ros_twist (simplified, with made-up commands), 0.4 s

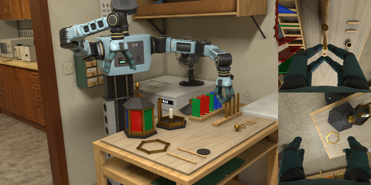R 524 -218 374, 0 0 -100, 0 100 0, 112, tips 19 -66 131, 19 66 131, -19 66 131, -19 -66 131. L 565 348 136, 0 0 -100, 94 34 0, 7, tips 19 13 130, 19 -11 131, -19 -6 131, -19 7 130. Base. Camera 1912 -742 616, -89 39 -24, 42 91 -6

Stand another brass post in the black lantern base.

right_twist: {linear: {x: 0.000, y: 0.000, z: 0.000}, angular: {x: 0.00, y: 0.00, z: 0.00}}
right_gripper: {position: 0.112}
right_thumb: {thumb_x: 0.000, thumb_y: 0.000, thumb_z: 0.000}
right_index: {index_x: 0.000, index_y: 0.000, index_z: 0.000}
right_middle: {middle_x: 0.000, middle_y: 0.000, middle_z: 0.000}
right_ring: {ring_x: 0.000, ring_y: 0.000, ring_z: 0.000}
left_twist: {linear: {x: 0.000, y: 0.000, z: 0.029}, angular: {x: 0.00, y: 0.00, z: 0.00}}
left_gripper: {position: 0.000}
left_thumb: {thumb_x: 0.000, thumb_y: 0.003, thumb_z: 0.001}
left_index: {index_x: 0.000, index_y: -0.003, index_z: 0.002}
left_middle: {middle_x: 0.000, middle_y: -0.004, middle_z: 0.003}
left_ring: {ring_x: 0.000, ring_y: 0.002, ring_z: 0.000}
cmd_vel: {linear: {x: 0.000, y: 0.000}, angular: {z: 0.000}}
